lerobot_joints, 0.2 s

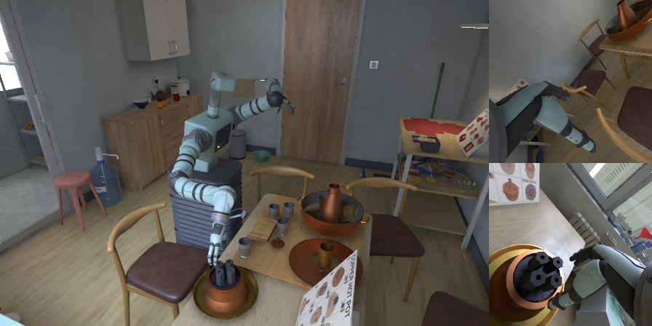R joints 29 76 -3 66 70 -105 104, 454 -716 916, 0 0 -100, 5 -100 0, 77, tips 13 -4 104, 18 85 105, 3 86 105. L joints 125 16 88 123 35 145 9, 350 445 1128, 0 0 -100, -100 9 0, 81, tips 13 10 103, 18 -89 104, 3 -90 105. Torso joints 206. Base. Camera 876 -1447 1658, -36 83 -42, 92 39 -1
{"right_j1.pos": 29.4, "right_j2.pos": 75.9, "right_j3.pos": -2.5, "right_j4.pos": 65.7, "right_j5.pos": 69.7, "right_j6.pos": -105.1, "right_j7.pos": 104.2, "right_grip.pos": 95, "right_thumb_x.pos": 12.6, "right_thumb_y.pos": -4.3, "right_thumb_z.pos": 104.2, "right_index_x.pos": 18.0, "right_index_y.pos": 84.8, "right_index_z.pos": 105.0, "right_middle_x.pos": 3.4, "right_middle_y.pos": 85.7, "right_middle_z.pos": 105.0, "left_j1.pos": 125.2, "left_j2.pos": 16.1, "left_j3.pos": 88.0, "left_j4.pos": 122.8, "left_j5.pos": 35.5, "left_j6.pos": 144.5, "left_j7.pos": 8.7, "left_grip.pos": 100, "left_thumb_x.pos": 12.7, "left_thumb_y.pos": 10.4, "left_thumb_z.pos": 103.3, "left_index_x.pos": 17.8, "left_index_y.pos": -89.0, "left_index_z.pos": 104.3, "left_middle_x.pos": 3.4, "left_middle_y.pos": -89.5, "left_middle_z.pos": 105.2, "t1.pos": 205.6, "forward.pos": 0.0, "left.pos": 0.0, "turn_left.pos": 0.0}

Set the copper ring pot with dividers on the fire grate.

{"right_j1.pos": 29.6, "right_j2.pos": 76.1, "right_j3.pos": -1.3, "right_j4.pos": 71.4, "right_j5.pos": 72.2, "right_j6.pos": -108.9, "right_j7.pos": 107.4, "right_grip.pos": 92, "right_thumb_x.pos": 12.6, "right_thumb_y.pos": -4.3, "right_thumb_z.pos": 105.2, "right_index_x.pos": 18.0, "right_index_y.pos": 82.6, "right_index_z.pos": 105.4, "right_middle_x.pos": 3.4, "right_middle_y.pos": 82.7, "right_middle_z.pos": 105.0, "left_j1.pos": 125.0, "left_j2.pos": 16.1, "left_j3.pos": 88.1, "left_j4.pos": 122.8, "left_j5.pos": 35.6, "left_j6.pos": 144.6, "left_j7.pos": 8.7, "left_grip.pos": 100, "left_thumb_x.pos": 12.7, "left_thumb_y.pos": 10.4, "left_thumb_z.pos": 103.3, "left_index_x.pos": 17.8, "left_index_y.pos": -89.0, "left_index_z.pos": 104.3, "left_middle_x.pos": 3.4, "left_middle_y.pos": -89.5, "left_middle_z.pos": 105.2, "t1.pos": 205.7, "forward.pos": -0.1, "left.pos": 0.0, "turn_left.pos": 0.0}
